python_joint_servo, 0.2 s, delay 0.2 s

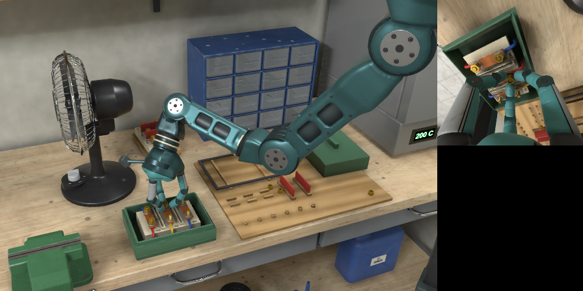R joints -7 28 76 40 -98 102, 529 127 75, 1 -1 -100, 5 -100 1, 18, tips 0 -17 153, 15 9 153, -15 9 153. Torso joints 824. Base. Camera -112 836 833, 48 -70 -53, -82 -57 2
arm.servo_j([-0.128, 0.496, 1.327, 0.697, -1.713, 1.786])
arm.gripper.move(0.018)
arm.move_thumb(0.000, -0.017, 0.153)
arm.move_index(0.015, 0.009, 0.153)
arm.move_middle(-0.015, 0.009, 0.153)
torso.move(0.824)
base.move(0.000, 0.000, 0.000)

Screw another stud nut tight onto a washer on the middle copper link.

arm.servo_j([-0.123, 0.524, 1.278, 0.718, -1.778, 1.681])
arm.gripper.move(0.000)
arm.move_thumb(0.000, -0.014, 0.153)
arm.move_index(0.006, 0.004, 0.152)
arm.move_middle(-0.012, 0.008, 0.152)
